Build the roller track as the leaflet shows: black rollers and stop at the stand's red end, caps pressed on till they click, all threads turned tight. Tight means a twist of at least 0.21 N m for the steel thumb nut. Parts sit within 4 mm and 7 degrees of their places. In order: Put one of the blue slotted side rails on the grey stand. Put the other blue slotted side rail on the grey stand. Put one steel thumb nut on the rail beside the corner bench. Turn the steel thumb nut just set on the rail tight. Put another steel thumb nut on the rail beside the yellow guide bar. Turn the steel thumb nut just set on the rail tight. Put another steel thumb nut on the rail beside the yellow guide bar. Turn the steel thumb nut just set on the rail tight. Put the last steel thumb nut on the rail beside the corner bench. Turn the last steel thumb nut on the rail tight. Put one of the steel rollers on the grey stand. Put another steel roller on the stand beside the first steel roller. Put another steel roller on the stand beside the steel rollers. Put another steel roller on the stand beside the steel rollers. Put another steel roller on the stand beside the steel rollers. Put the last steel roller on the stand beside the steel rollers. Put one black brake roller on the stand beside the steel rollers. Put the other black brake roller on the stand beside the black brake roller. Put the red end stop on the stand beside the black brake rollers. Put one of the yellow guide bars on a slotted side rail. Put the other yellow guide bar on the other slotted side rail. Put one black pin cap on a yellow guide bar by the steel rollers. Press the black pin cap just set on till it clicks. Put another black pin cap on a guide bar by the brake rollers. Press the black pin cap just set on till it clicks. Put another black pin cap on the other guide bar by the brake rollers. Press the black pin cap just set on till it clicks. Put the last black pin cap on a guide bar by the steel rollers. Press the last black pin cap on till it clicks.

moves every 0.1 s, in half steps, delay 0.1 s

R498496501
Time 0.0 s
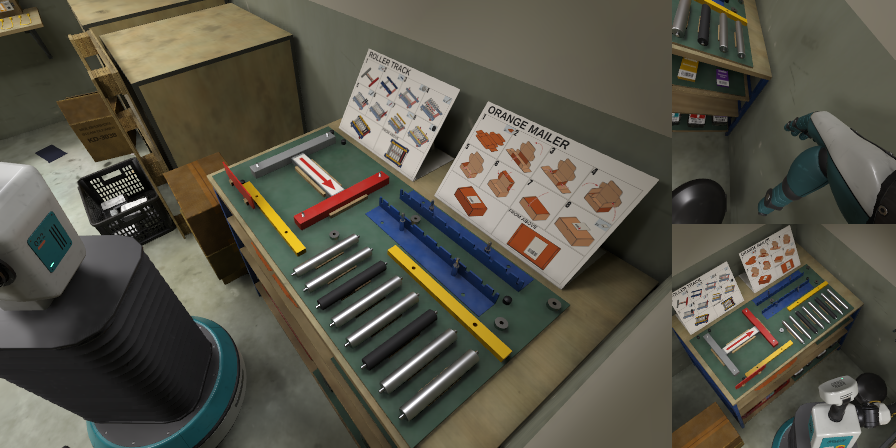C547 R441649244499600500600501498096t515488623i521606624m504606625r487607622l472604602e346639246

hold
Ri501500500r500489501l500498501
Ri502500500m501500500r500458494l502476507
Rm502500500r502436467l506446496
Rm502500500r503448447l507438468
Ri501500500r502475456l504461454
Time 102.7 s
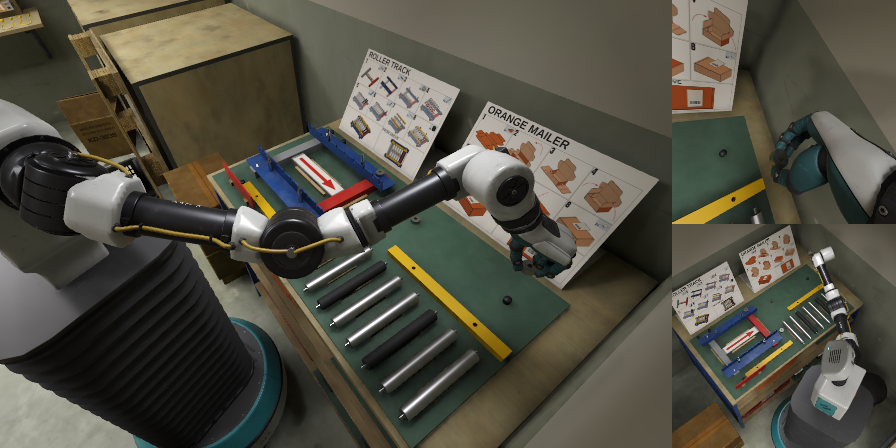C547 R578631341500600500598500480019t514529624i523565625m506562625r490543556l478542551e476603339

R446518541500518500500
R430530557500526500500
R422534563500528500500
R421534568500528500500
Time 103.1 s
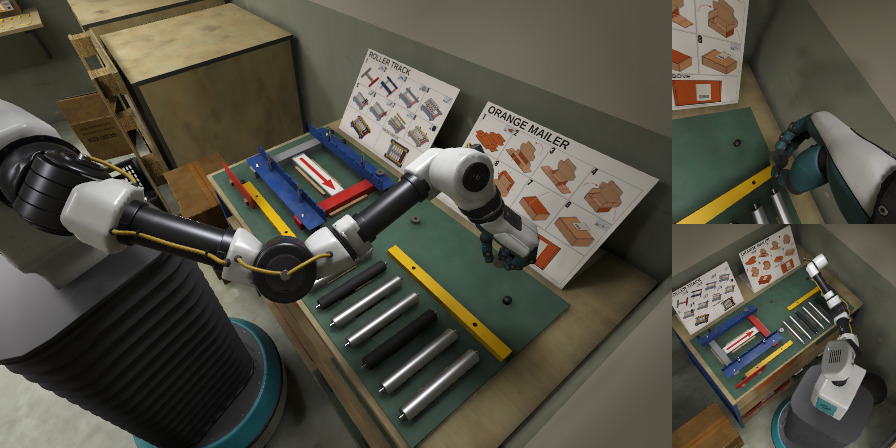C547 R567637351500600499594499466019t514529624i523565625m506562625r490543556l478542551e471613333

R421534568500528500500
R421536568501530502500
R423534567501530502500
R425534567501530502500
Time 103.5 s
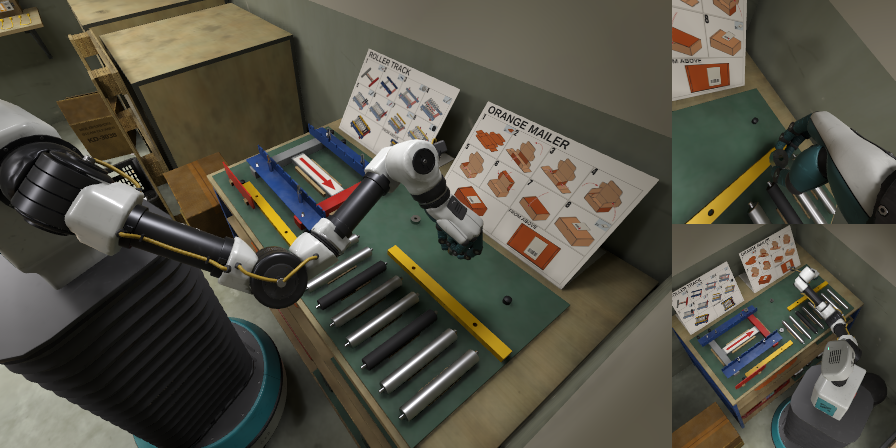C547 R551645365500600499585499447019t514529624i523565625m506562625r490543556l478542551e465625338

R425534567500528500500
R431532560500526500500
R441526551500522500500
R466512530501512502500
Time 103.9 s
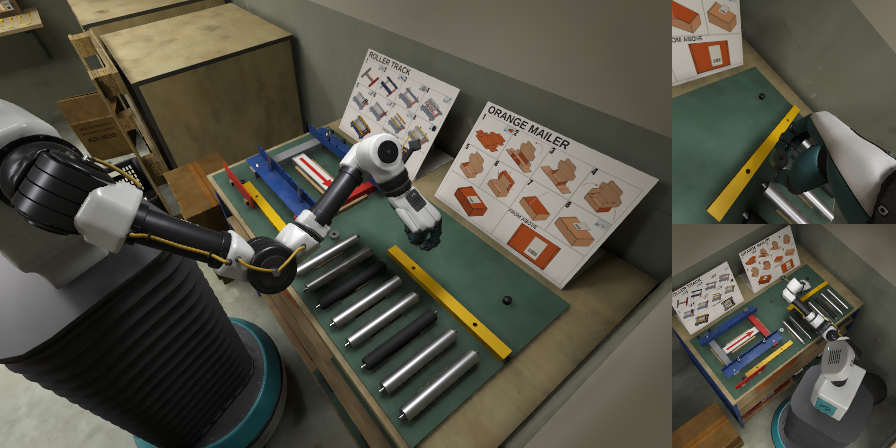C547 R536653379501600499572499431019t514529624i523565625m506562625r490543556l478542551e457635352

hold
R497496499
hold
hold
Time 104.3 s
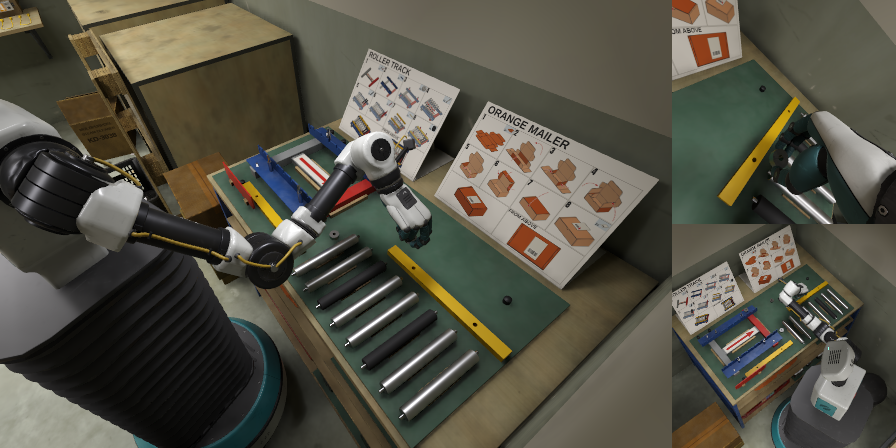C547 R533655381500600499570500429019t514529624i523565625m506562625r490543556l478542551e455637356

hold
R498494501
R500496500
R500496500
hold
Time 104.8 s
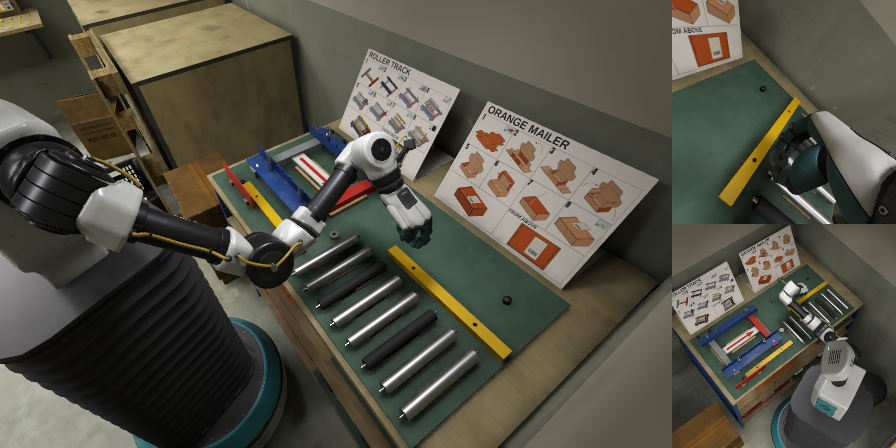C547 R534655381500600499570500429019t514529624i523565625m506562625r490543556l478542551e455637356

hold
hold
B500502500
B499510500
B499522500
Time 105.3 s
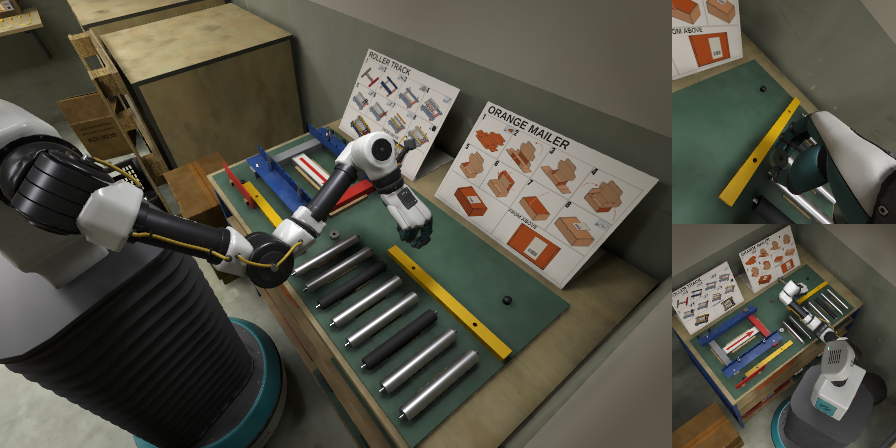C547 R533655382499600500570500429019t514529624i523565625m506562625r490543556l478542551e455636356

B498533501
B497542501
B497551501
B497558501
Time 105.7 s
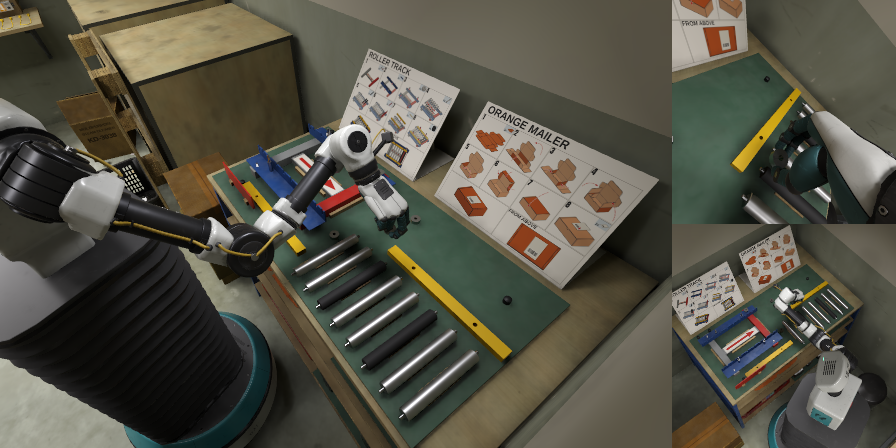C547 R520654391500600499570500429019t514529624i523565625m506562625r490543556l478542551e443637364

B496562501
B496564501
B496565501
Rt502511497i499493498m501495498 B496563501
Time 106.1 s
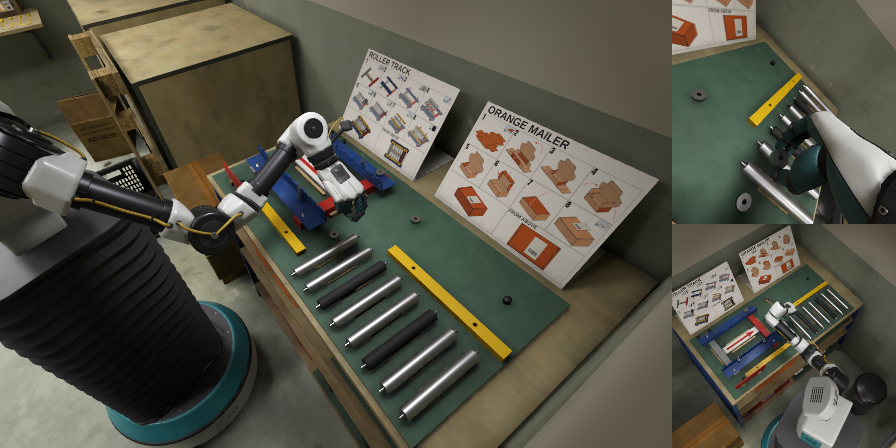C547 R496654406500600499570500429019t514529624i523565625m506562625r490543556l478542551e421637378

B496561501
B497555501
B497548501
B498540501
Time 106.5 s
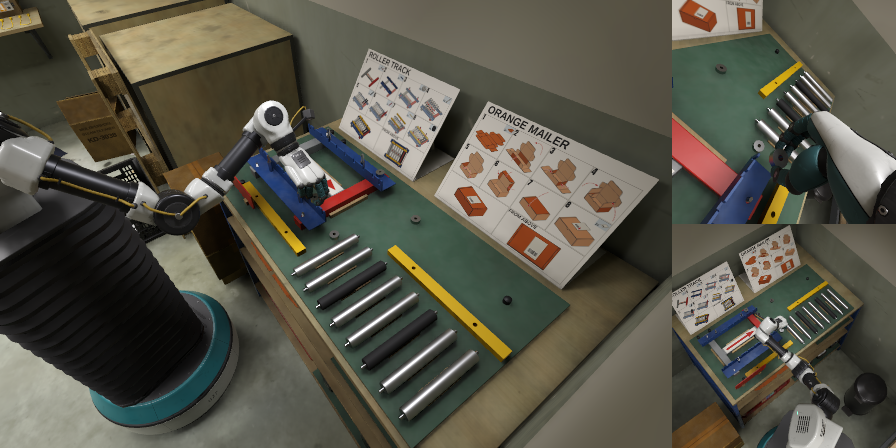C547 R474654420500600499571500429019t515529624i523564625m507562625r490543556l478542551e398636393

B498530501
B499519500
B499509500
hold
